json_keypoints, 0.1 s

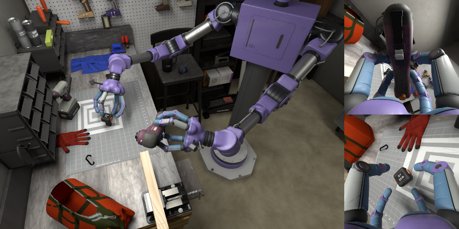R 751 -583 85, 67 18 -72, -69 -18 -70, 95, tips 0 -56 179, 58 0 179, 0 58 179, -58 0 178. L 828 -187 295, 33 -94 8, 21 15 97, 62, tips 0 41 176, 38 -8 176, 2 -40 177, -39 5 176. Camera 1254 137 948, -58 -35 -74, -53 85 1
{"right": {"points": [669.7, -604.5, 171.0, 790.5, -572.8, 125.1, 710.9, -593.4, 45.0], "thumb": [0.0, -56.4, 179.0], "index": [58.0, 0.2, 178.6], "middle": [-0.3, 58.0, 178.6], "ring": [-58.0, -0.1, 178.4]}, "left": {"points": [788.6, -73.6, 286.1, 836.7, -180.3, 334.9, 819.6, -192.8, 255.6], "thumb": [0.0, 41.2, 176.1], "index": [38.1, -8.0, 176.1], "middle": [2.3, -40.5, 176.8], "ring": [-38.5, 5.0, 176.4]}}

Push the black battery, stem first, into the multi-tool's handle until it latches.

{"right": {"points": [680.8, -601.9, 159.0, 798.4, -571.0, 110.0, 725.2, -590.3, 36.2], "thumb": [0.0, -51.4, 179.0], "index": [53.0, 0.2, 178.6], "middle": [-0.3, 52.9, 178.6], "ring": [-54.0, -0.1, 178.4]}, "left": {"points": [788.2, -73.5, 287.9, 834.3, -181.4, 329.9, 821.0, -191.5, 265.0], "thumb": [2.0, 20.2, 166.1], "index": [4.9, 20.0, 156.3], "middle": [-19.6, -2.5, 153.9], "ring": [-4.7, -20.4, 156.2]}}
